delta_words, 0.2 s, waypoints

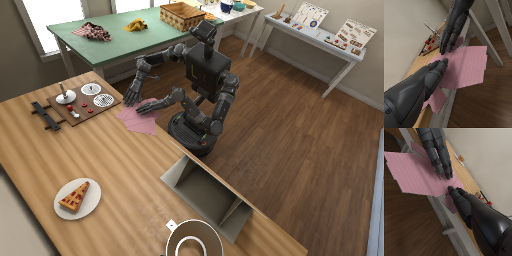R -221 887 949, -19 97 -16, -17 -20 -97, 30, tips 56 104 74, 27 144 96, 4 154 101, -17 144 98, -39 118 91. L -84 877 828, -15 97 -16, 99 16 3, 30, tips 55 -104 74, 27 -143 98, 4 -153 102, -17 -145 98, -39 -121 88. Base. Camera 1676, 14 75 65, 98 -18 0

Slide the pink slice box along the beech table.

R left 1 down 5 away 1 tipaway 2 close 4t499500500i501496504m499496504r500500500l499505494 L left 3 down 21 away 3 tipaway 0 open 1t500500500i500499498m500500501r500500500l499498497 B499500500
